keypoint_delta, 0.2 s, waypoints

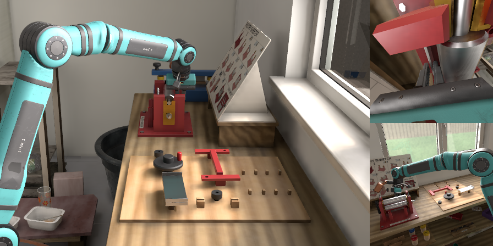R -4 580 1779, -1 96 29, -100 0 -5, 11. Base. Camera 1459, 1 35 94, 100 -2 0

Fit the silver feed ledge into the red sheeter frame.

R499490499501500501501500501 B500500500
